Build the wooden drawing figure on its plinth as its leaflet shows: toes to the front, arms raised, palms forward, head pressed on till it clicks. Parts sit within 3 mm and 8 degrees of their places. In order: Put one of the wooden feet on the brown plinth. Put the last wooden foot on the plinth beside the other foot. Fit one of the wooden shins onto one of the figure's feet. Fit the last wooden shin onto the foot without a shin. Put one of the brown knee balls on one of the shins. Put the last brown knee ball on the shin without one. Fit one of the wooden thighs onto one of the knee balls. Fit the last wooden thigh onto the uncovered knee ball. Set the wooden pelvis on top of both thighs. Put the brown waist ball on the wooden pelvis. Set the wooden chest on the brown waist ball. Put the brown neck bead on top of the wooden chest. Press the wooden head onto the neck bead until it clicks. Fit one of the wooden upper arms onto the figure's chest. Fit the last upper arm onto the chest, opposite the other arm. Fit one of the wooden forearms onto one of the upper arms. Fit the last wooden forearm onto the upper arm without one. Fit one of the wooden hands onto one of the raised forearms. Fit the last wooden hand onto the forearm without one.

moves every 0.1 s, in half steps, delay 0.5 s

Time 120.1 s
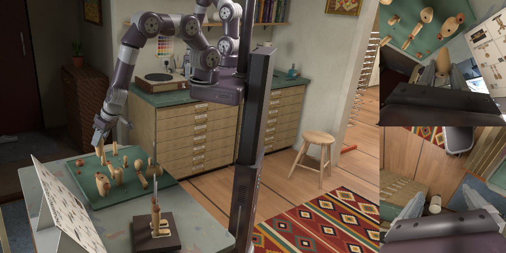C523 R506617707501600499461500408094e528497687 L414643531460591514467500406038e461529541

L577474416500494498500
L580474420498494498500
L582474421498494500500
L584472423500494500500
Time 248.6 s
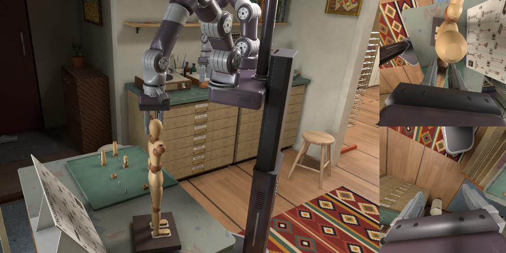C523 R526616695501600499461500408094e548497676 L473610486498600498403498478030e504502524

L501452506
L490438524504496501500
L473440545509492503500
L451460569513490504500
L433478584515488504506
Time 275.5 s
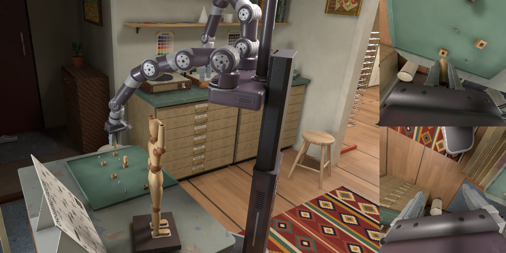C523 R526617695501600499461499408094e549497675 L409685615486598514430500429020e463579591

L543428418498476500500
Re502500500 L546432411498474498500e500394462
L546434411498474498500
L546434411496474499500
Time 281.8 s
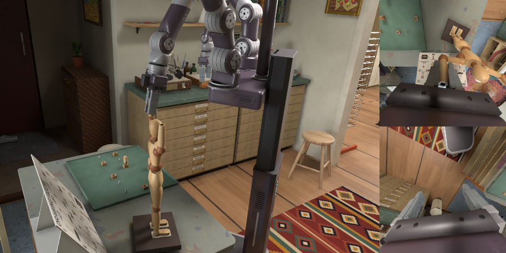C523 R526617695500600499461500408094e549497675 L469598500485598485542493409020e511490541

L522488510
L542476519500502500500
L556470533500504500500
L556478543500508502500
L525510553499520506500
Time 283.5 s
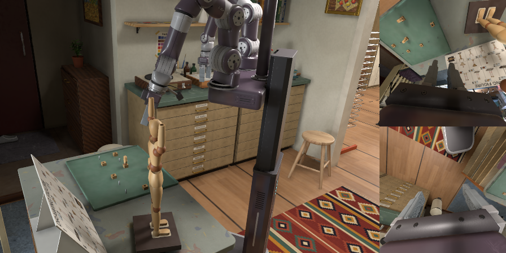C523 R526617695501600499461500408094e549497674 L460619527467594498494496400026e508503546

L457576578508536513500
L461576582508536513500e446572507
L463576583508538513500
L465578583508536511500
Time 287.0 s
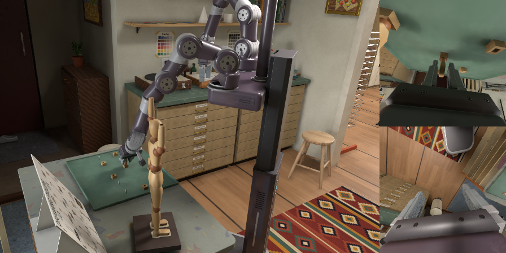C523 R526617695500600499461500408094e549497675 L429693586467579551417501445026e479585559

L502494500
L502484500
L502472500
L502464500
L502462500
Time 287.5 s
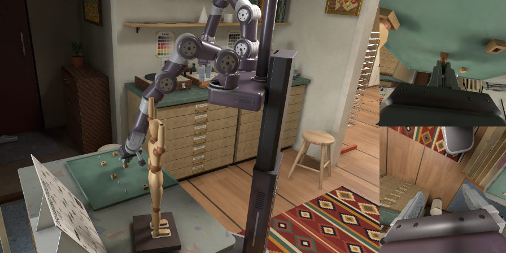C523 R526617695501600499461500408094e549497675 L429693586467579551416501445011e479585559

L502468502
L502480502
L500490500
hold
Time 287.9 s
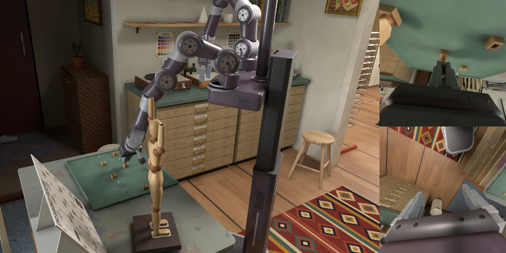C523 R526617695501600499461500408094e549497675 L429689586467579551416501445011e479582559

hold
hold
hold
hold
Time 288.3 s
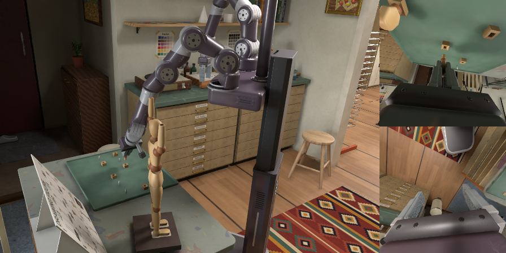C523 R526617695501600499461500408094e549497675 L429683586467579551416501445011e479575559

L502474500
L502446500500498500500
L501416496500496500500
L502400489500494500500
L500392476500488500500
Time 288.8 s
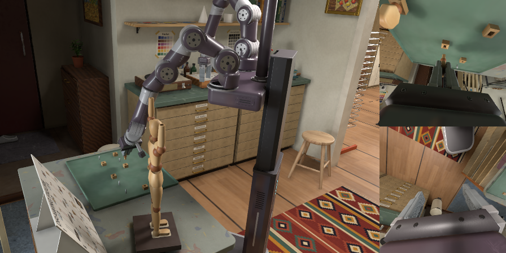C523 R526617695501600499461500408094e549497675 L429682586467579551416501445011e479575559

Re502498498 L498392466502482500500e522396488
L498396452502476498500
L496402440500472498500
L497406432500466498500
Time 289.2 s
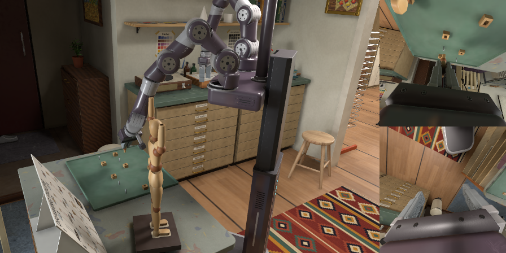C523 R526617695501600499461500408094e549497675 L429669585466579550418500443011e481565559

L497408425500462498500
L499410423498460498500
L501412421498460498500
L503416420500460498500
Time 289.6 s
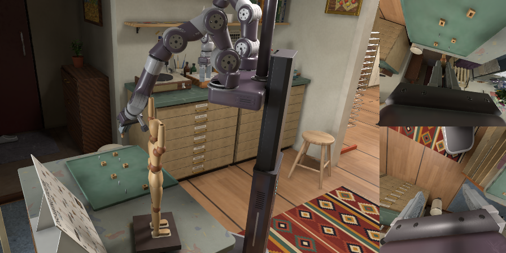C523 R526617695501600499461500408094e549497675 L429647577459579545427501432011e486544557

L502418418500460498500
L504420418498460498500
L506420418498458498500
L510424417498458498500
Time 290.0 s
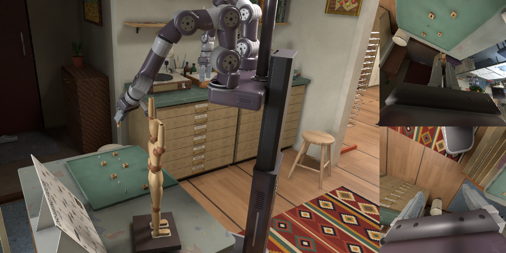C523 R526617695501600499461500408094e549497675 L428628562449580531448500415011e495528554

L514426416500458498500
L516430416500460498500
L518434416500460498500
L520440415498460498500
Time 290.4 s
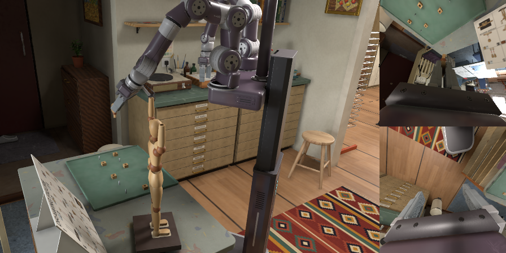C523 R526617695501600499461500408094e549497675 L429611545443581515474500403011e503514552

L522444417498458498500
L525448419500458498500
L527450418500458498500
L531456420500458500500
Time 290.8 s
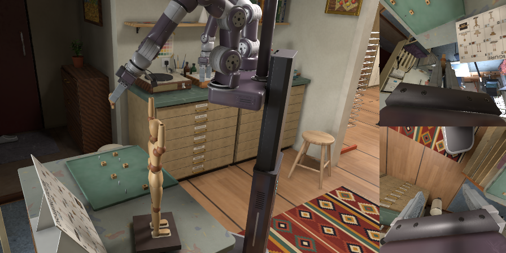C523 R526617695500600499461499408094e549497675 L431595528442581499503500400011e509501551

L533462419498458500500
L537466421500458498500
L541468420500458498500
L543470420498458498500
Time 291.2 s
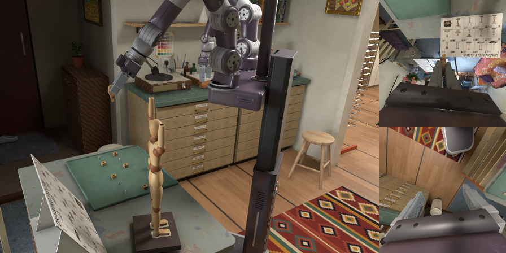C523 R526617695500600499461499408094e549497675 L436583511446582482531500405011e511491549

L544474424498458498500
L544478426500458498500
L546482427500458498500
L547486429500458498500
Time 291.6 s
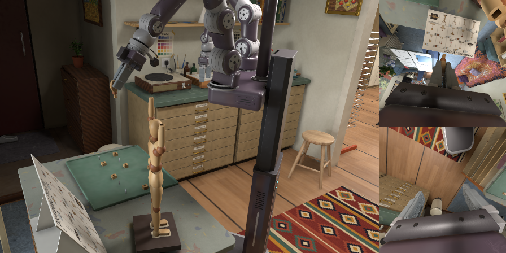C523 R526617695500600499461499408094e549497675 L442575495454583468557500418011e513488548

L547488433500458498500
L550490435500458498500
L552492436500458498500
L552496438500460498500
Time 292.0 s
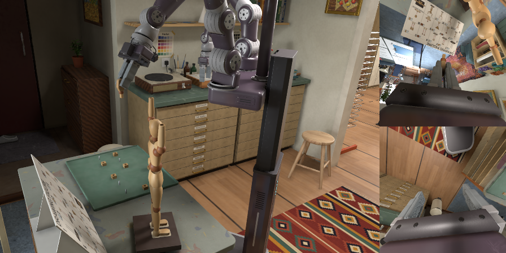C523 R526617695500600499461499408094e549497675 L450570480466584457578499438011e515488546

L553498440500460500500
L553502442500458500500
L553502444500458498500
L553506444500460498500
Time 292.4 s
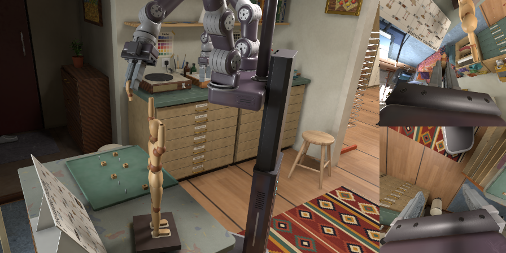C523 R526617695500600499461500408094e549497675 L460568466481584449593498463011e514489541

L552508449500460498500
L547512455500464498500
L540516463500470498500
L527518477500482500500
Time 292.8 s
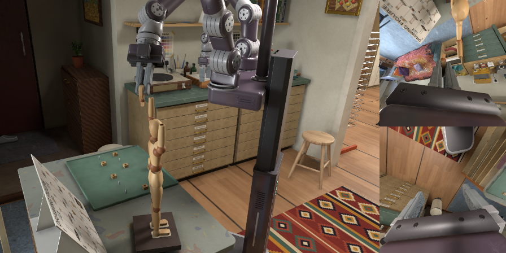C523 R526617695500600499461499408094e549497675 L470568454497585447600498491011e512492535

L512518490498492500500
L506514499
L502510502
L502506502
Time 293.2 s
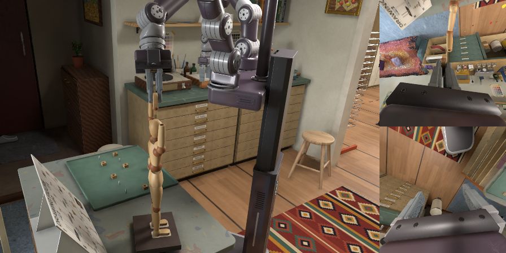C523 R526616695500600499461500408094e549497675 L480570444512585449598497517011e510496528

L504504501500498500500
hold
L502502502
hold
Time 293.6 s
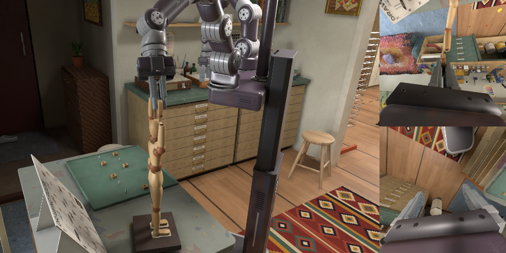C523 R526616695500600499461500408094e549497675 L482573441515585449597497523011e509499524

hold
hold
hold
hold
L503502506500502502500
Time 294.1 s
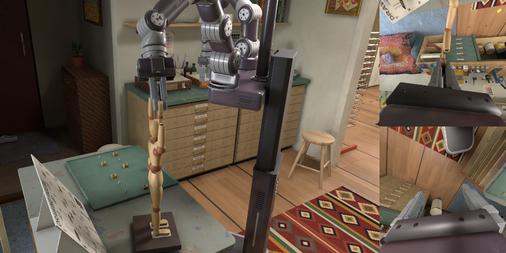C523 R526616695500600499461500408094e549497675 L482574441515585449597497524011e509499524

L506504509498502502500
L508506511496502503500
L506504509
L506504509498502502500
L503506508498502502500
L505510507
L503510506
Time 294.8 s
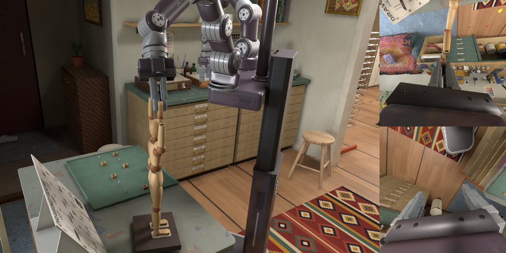C523 R526616695501600499461500408094e549497675 L482574442514585449597497523011e510498525

L503512504
L500512502
L502512502
L503512504
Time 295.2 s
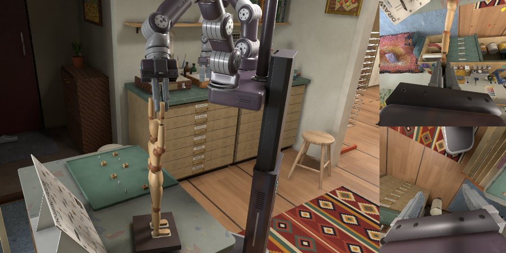C523 R526616695500600499461500408094e549497675 L483575443512584447598499522011e511497526

L503512504
L501510504
L500508502
L502504502
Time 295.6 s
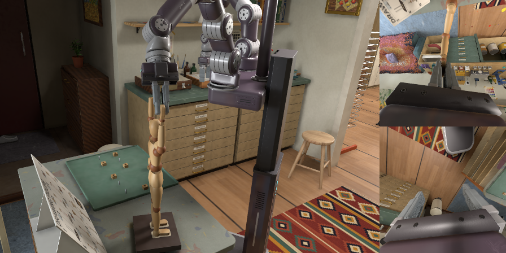C523 R526616695500600499461500408094e549497675 L483577444512584447598499522011e510498526

hold
hold
L500500502500500502510
L500500502500500502508
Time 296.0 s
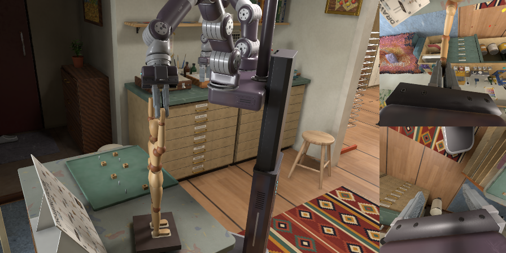C523 R526616695500600499461500408094e549497675 L483579444512584447598500522011e510498525

hold
hold
hold
hold
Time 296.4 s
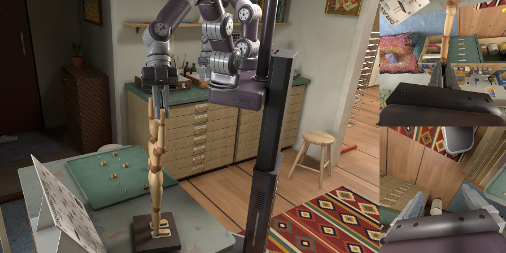C523 R526616695500600499461500408094e549497675 L483580444512584447598500522011e510498525

L496496527
L491492554500502500500
L482488576500506500500
L476486587502510500500
L466486597506516499500
L457488603510522500521
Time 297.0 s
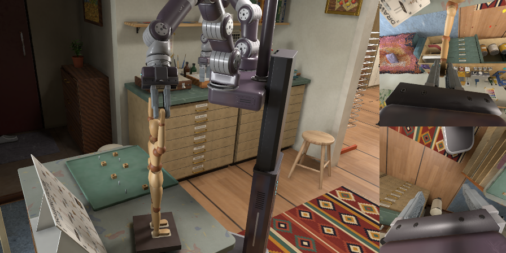C523 R526616695500600499461500408094e549497675 L483580444511584447598500522019e510498525

L454494609510528500500
L454498611510530500500
L455504615512530500500
L457510617512530500500
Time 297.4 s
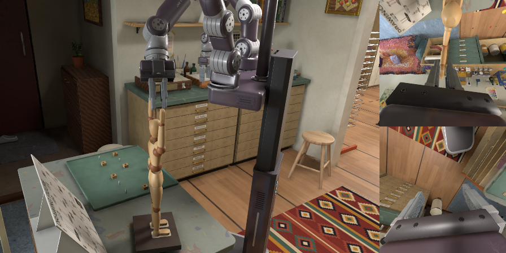C523 R526617695501600499461500408094e549497675 L479577457509584446598500518019e511493534

L463520618512532500500
L467528617512532498500
L473540614512530498500
L476550612512530498500
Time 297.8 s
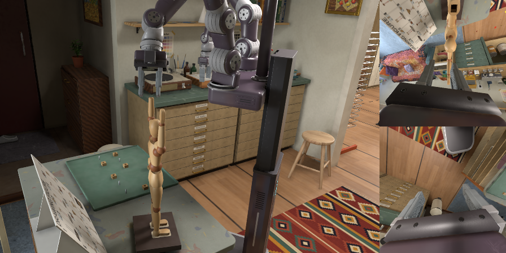C523 R526617695501600499461500408094e549497675 L470575479500587450600499499040e514488546

L482560609512528498500
L486566606511528496500
L489574601510526496500e460510515
L494580596510526496500e450516515
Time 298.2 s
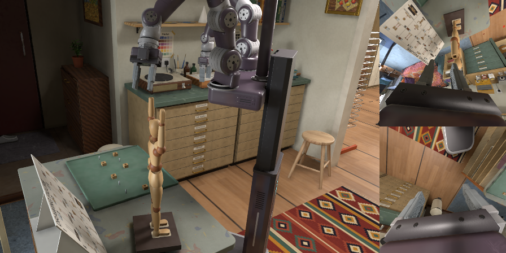C523 R526617695501600499461500408094e549497675 L462578503491590457597499478040e516486554

L495586592510524496500e444522518
L499590589510524496500e441534522
L502592585508524497500e436540527
L506594582508522497500
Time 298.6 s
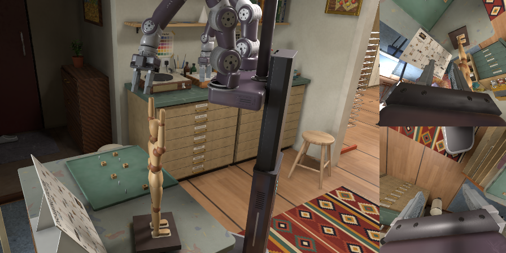C523 R526617695501600499461500408094e549497675 L457589525485593465591499459040e513487558

L507596580508522497500
L509598576508522497500
L510598573508522497500
L510598571507520495500
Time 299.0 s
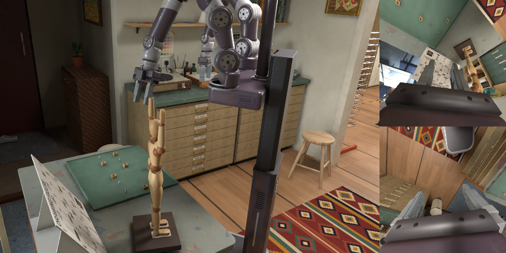C523 R526617695501600499461500408094e549497675 L455606544483595472583499444040e501492562

L510600571507520495500
L511602567506520497500
L510606557506518497500
L508608547506514497500
